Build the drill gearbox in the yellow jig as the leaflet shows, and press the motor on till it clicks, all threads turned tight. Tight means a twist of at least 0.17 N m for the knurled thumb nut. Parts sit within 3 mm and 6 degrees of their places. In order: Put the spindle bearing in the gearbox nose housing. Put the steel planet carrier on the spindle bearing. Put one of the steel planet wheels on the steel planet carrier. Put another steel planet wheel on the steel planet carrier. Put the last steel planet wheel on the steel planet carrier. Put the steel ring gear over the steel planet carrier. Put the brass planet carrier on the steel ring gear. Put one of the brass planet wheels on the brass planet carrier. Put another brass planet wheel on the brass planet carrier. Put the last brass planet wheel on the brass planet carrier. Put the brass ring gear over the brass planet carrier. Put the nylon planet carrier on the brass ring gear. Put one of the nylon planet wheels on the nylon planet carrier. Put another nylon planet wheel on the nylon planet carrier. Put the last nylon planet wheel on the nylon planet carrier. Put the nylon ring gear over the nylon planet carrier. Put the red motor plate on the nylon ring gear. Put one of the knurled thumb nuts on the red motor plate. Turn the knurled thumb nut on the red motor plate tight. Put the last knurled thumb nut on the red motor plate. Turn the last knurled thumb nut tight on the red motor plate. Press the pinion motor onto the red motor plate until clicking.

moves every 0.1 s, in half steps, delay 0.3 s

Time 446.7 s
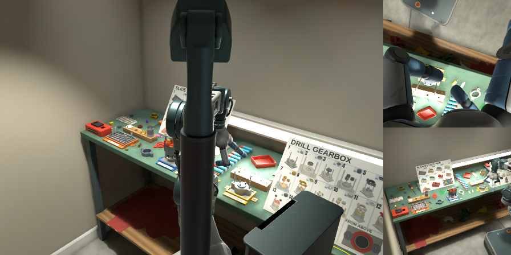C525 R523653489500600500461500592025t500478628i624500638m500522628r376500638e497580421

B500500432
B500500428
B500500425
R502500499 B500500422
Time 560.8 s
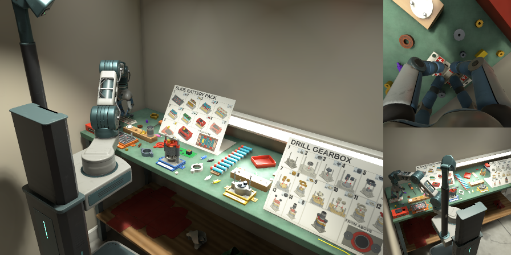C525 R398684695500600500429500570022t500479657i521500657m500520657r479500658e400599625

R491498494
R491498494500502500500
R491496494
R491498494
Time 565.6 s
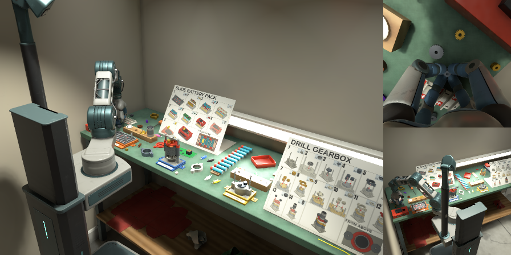C525 R388698690500600499438501578011t500485658i516500658m500515658r485500658e393600626

R502454500
R500452500
R500464498
R500482498
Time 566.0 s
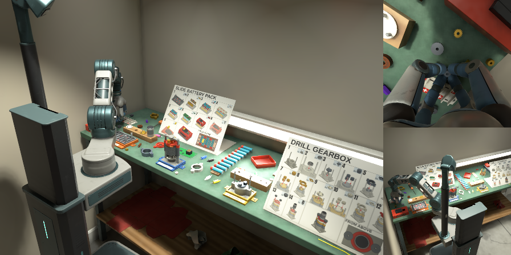C525 R388692690500600499438500578011t500485658i516500658m500515658r485500658e393598624

hold
R500500500
hold
R502498498
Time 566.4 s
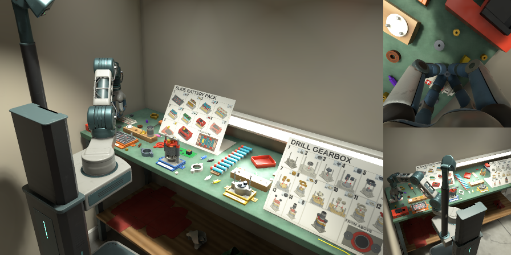C525 R389685689500600499438500578011t500485658i516500658m500515658r485500658e394596622

R514496488
R527492474
R544486457502502500500
R557484445500504500500
R569480433500504500500
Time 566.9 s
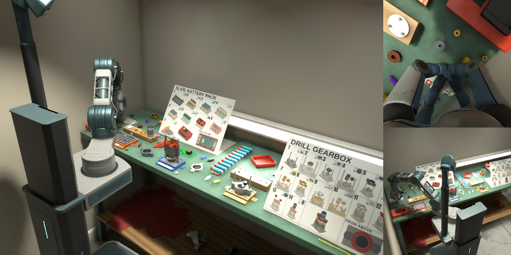C525 R389684689500600499438501578011t500485658i516500658m500515658r485500658e394596621

R576478426498504500500
R581478423498504500500e528464434
R581478421498504500500
R579478423498504500500
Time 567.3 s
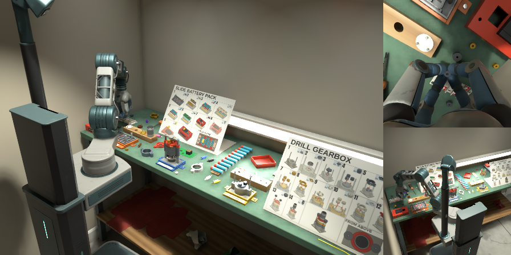C525 R401681678500600500440500580011t500485658i516500658m500515658r485500658e400588611

R581480421498504500500
R583482421500504500500
R581482421500504500500
R581480421498504500500
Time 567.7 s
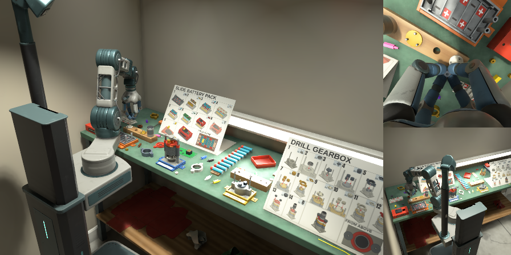C525 R417677662500600500442500581011t500485658i516500658m500515658r485500658e406581597

R581482423498504500500
R581484423498504500500
R579484421498504500500
R580484419498504500500
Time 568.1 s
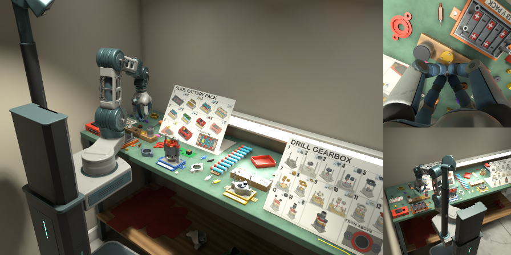C525 R435673645500600500444499583011t500485658i516500658m500515658r485500658e412578583

R579484421498504500500
R579486421498504500500e510502469
R579486421500504500500e511502473
R580488419500504500500
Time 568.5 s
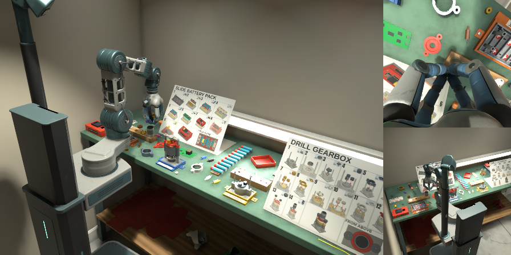C525 R452669629500600500446500584011t500485658i516500658m500515658r485500658e415577572

R580488419498504500500
R580488419498504498500
R578488418500504498500
R578490416500504500500
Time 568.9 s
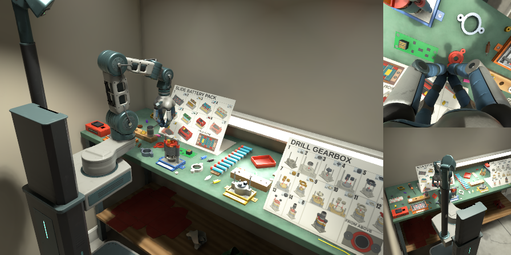C525 R468666612499600500449499586011t500485658i516500658m500515658r485500658e418578566

R578492416498504500500
R578492418498504500500
R576494418500504500500
R576494416500504498500
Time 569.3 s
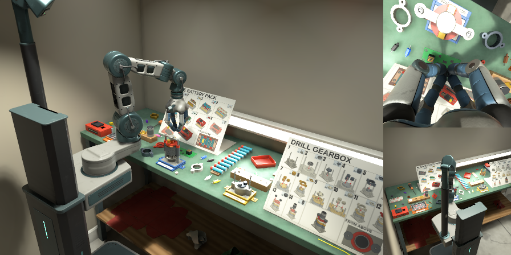C525 R485664595499600501451499587011t500485658i516500658m500515658r485500658e424578562

R576496414500504498500
R576496416498504498500
R576498414498504500500
R574500414500504500500
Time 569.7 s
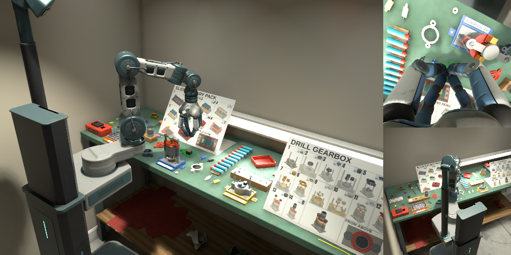C525 R501663577499600501454499589011t500485658i516500658m500515658r485500658e435577558

R572502413500504498500
R572502413500504498500
R574504416
R574508414498504500500
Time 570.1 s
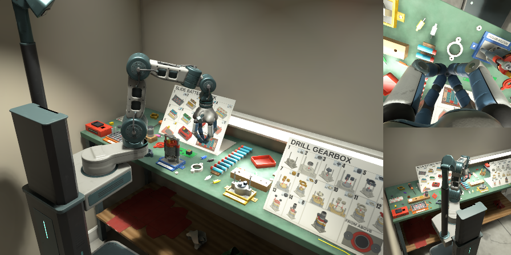C525 R517662559499600500456499590011t500485658i516500658m500515658r485500658e448578553

R572510413498504498500
R568510417500504498500
R565512422500504498500
R557512433
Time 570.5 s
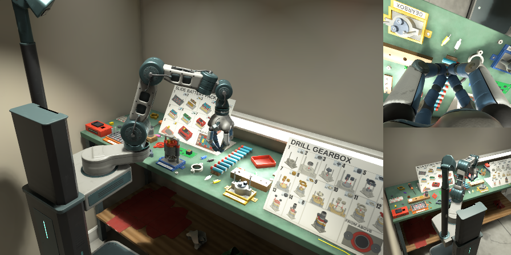C525 R533663541499600500458499591011t500485658i516500658m500515658r485500658e463581544

R546512445
R534508459
R524506470
R511504484500502498500
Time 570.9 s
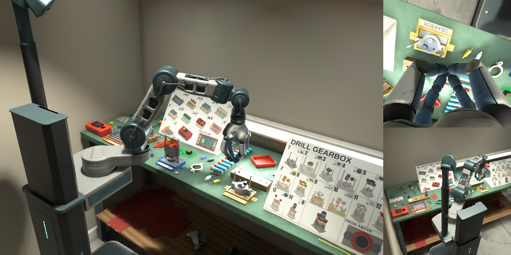C525 R546666525499600501461499592011t500485658i516500658m500515658r485500658e476587535

hold
R500500500
hold
hold
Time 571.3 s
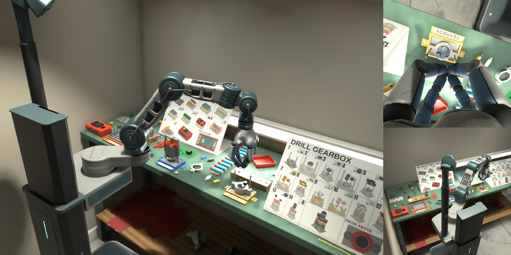C525 R552667518500600501461499592011t500485658i516500658m500515658r485500658e482591531

R498518498498500500500
R499538496
R498548498
R499546496
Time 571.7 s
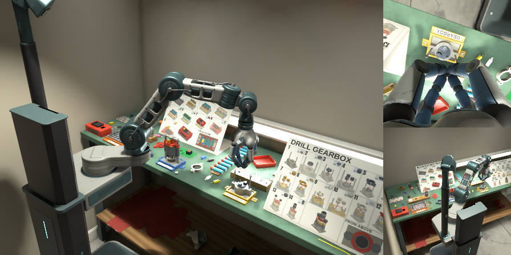C525 R552667518500600501461500592011t500485658i516500658m500515658r485500658e482591531

R498538498
R498530500
R500518502
hold
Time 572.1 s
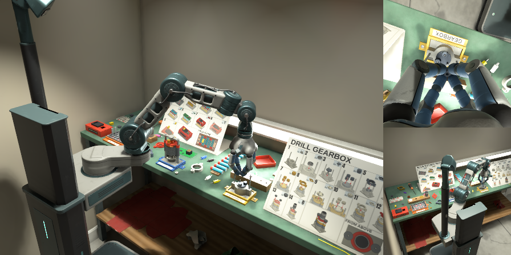C525 R551677517500600500461500592011t500485658i516500658m500515658r485500658e483592531

hold
R500498500
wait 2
R500504500
R500508498500498502500
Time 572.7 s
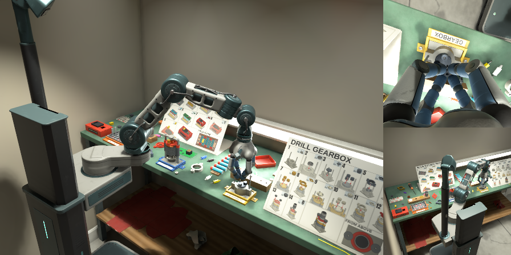C525 R551680517500600500461500592011t500485658i516500658m500515658r485500658e484593531

R498510498
R500512500500498500500
R500512500
R500510500
R500508500
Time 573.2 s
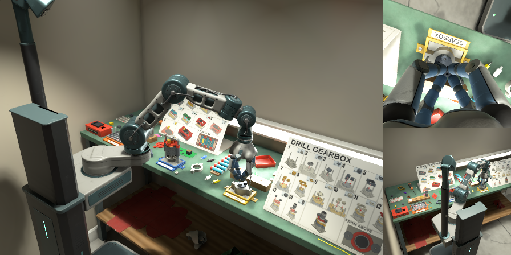C525 R551681517499600500460500592011t500485658i516500658m500515658r485500658e485593530

R500506500
R500504500
R500504500
hold
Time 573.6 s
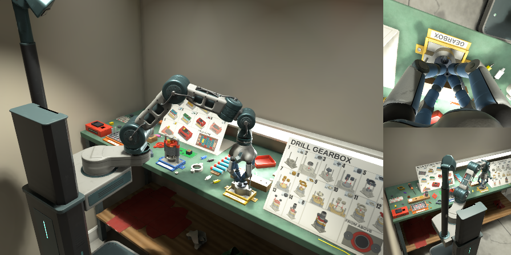C525 R551684517500600500460500592011t500485658i516500658m500515658r485500658e485594530

hold
hold
Rm500499500r501500500
Rt500499500i499500500m500501500r499500500
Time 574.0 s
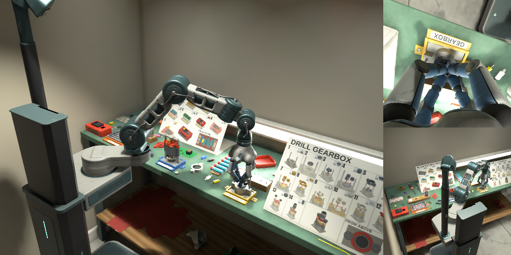C525 R551684517500600500460500592011t500485657i516500658m500515658r485500658e485594530

Rt500498500i502500500m500502500r498500500
Rt500496500i504500500m500503500r497500500
Rt500497500i503500500
hold
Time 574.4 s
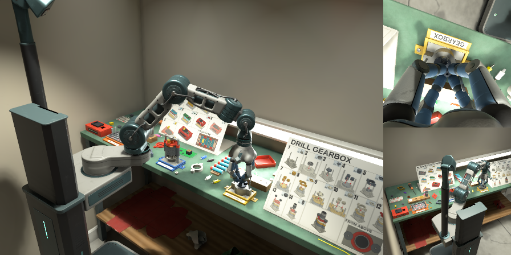C525 R551684517500600500460500592012t500485657i516500658m500516658r485500658e485594530

R500496500t500498501
R500492500t500498501
R500486500t500498501
R500476500
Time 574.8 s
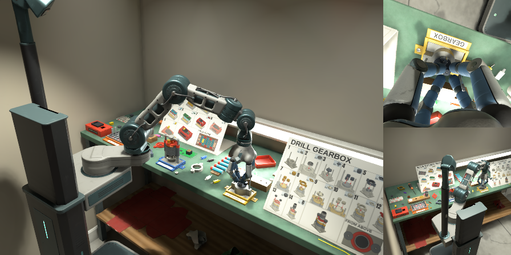C525 R551684517500600500460500592017t500483657i519500658m500518658r482500658e485594530

R500462500r499500500
R500446500t500501500
R500436500
R500432500
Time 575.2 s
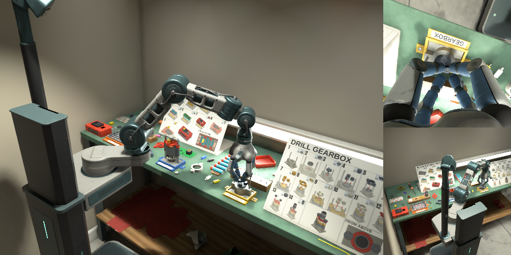C525 R551681517500600500460500592019t500481658i519500658m500519658r482500658e484593530

R500446500
R500474500
hold
hold
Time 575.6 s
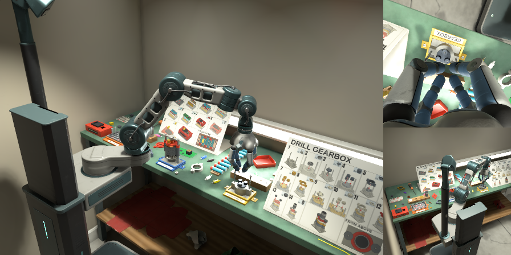C525 R551669517500600500460500592018t500482658i519500658m500519658r481500658e482591531

hold
R486496512t500495500i505500500m500505500r495500500
R471494525t500483500i517500500m500517500r483500500
R454494541t500477500i523500500m500523500r477500500
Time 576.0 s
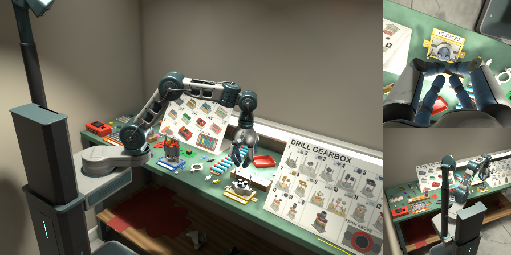C525 R552666517500600500460500592018t500482658i519500658m500519658r481500658e481591531

R442500551r482500499e448470543
R433512559
R423522567
R422530563
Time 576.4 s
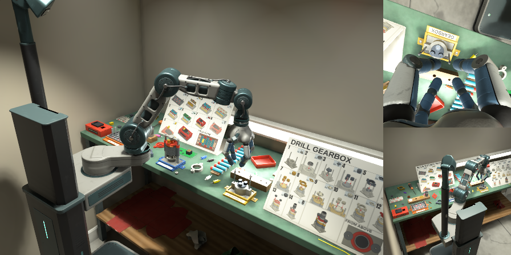C525 R546665521500600500460500592046t500467658i532500658m500532658r468500658e476587534

R429532558r499500500
R438530552
R449526544
R462518532
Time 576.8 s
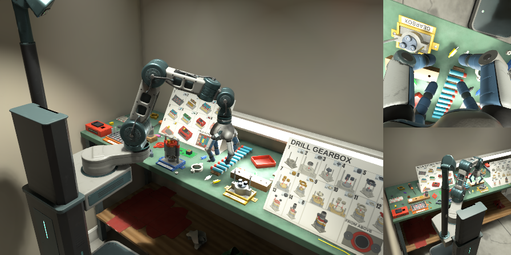C525 R531669534500600500460500592065t500458658i543500658m500542658r458500657e463581543

R474512522
R486506512
hold
hold
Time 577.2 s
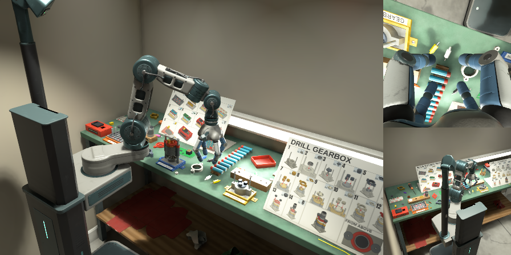C525 R520674544500600500460500592066t500458658i543500658m500542658r458500657e454579548

hold
B496500498
B483500492
B468500484
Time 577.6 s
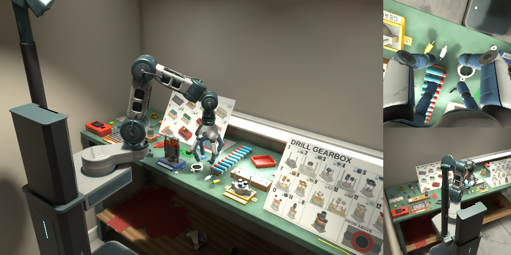C525 R518675545500600500460500592066t500458658i543500658m500542658r458500657e453579549

B458501478
B456501477
B463501483
B477500491
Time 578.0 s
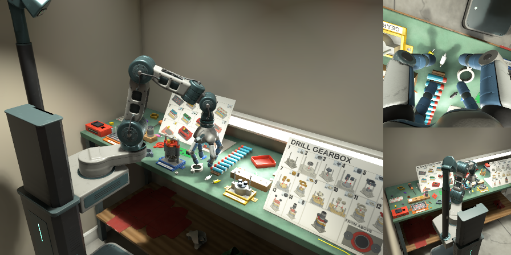C525 R515675537500600499462500592066t500458658i543500658m500542658r458500657e450579542

hold
hold
hold
hold
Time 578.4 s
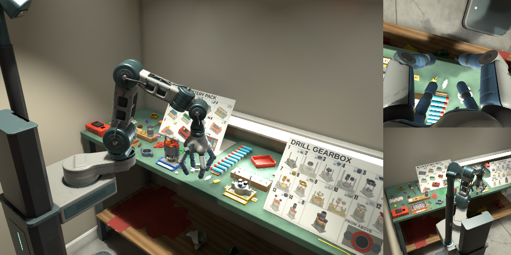C525 R505675516500600500467500594066t500458658i543500658m500542658r458500657e441579526

hold
hold
hold
hold
